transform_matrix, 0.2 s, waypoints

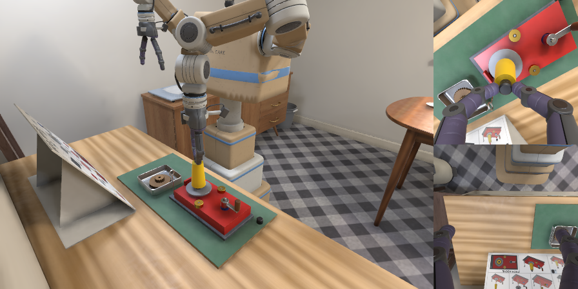R 288 -153 338, 0 0 -100, 0 100 0, 126, tips 0 -74 146, 0 74 147. L 427 285 166, 0 0 -100, 48 88 0, 14, tips 0 15 146, 0 -16 147. Base. Camera 801 765 522, -60 -65 -47, -73 68 0
right matrix: -1.000 0.000 -0.004 0.288 0.000 1.000 0.000 -0.153 0.004 0.000 -1.000 0.338; gripper: 0.126; thumb: 0.000 -0.074 0.146; index: 0.000 0.074 0.147
left matrix: -0.880 0.476 -0.001 0.427 0.476 0.880 0.002 0.285 0.002 0.002 -1.000 0.166; gripper: 0.014; thumb: 0.000 0.015 0.146; index: 0.000 -0.016 0.147
base: 0.000 0.000 0.000

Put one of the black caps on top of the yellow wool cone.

right matrix: -1.000 0.000 -0.004 0.288 0.000 1.000 0.001 -0.153 0.004 0.001 -1.000 0.338
left matrix: -0.880 0.476 -0.001 0.427 0.476 0.880 0.003 0.285 0.002 0.002 -1.000 0.165; gripper: 0.021; thumb: 0.000 0.019 0.146; index: 0.000 -0.019 0.147
